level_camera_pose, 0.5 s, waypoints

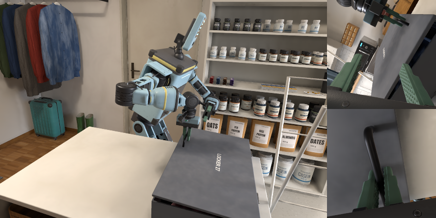R 138 522 990, -1 100 -2, -95 -1 30, 10. L 282 481 1214, -31 -1 -95, -23 97 7, 60. Base. Camera 1467, 1 35 94, 100 -4 0
R534631497499600498405499530010 L570620553469499405477597507060 B500500500

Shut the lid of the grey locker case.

R535632497499600499405500530007 L571620553469500405477597507060
